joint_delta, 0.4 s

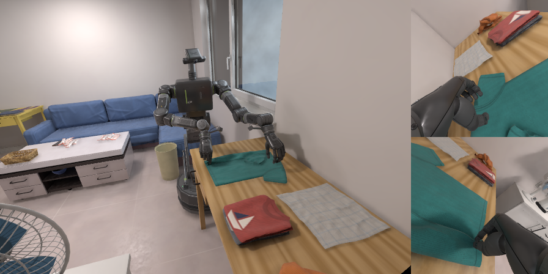R joints 74 6 -88 70 -144 70 -106, 593 38 789, 0 0 -100, 100 -1 0, 0, tips 15 40 125, 16 52 126, 6 45 63, -10 43 56, -22 42 51. L joints 60 15 -1 47 8 -66 2, 705 372 827, 0 0 -100, -98 -21 0, 40, tips 15 -20 124, 21 -74 125, 4 -74 125, -12 -74 122, -28 -77 109. Torso joints 258. Base. Camera 1567 -45 1362, -92 7 -39, 10 99 -7

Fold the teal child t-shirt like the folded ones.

R502492501477505489489523t500479499i498522500m500499510r501496508l501498507 L500500500500500500500501t500500500i500500500r500500500l499500501 B500500500
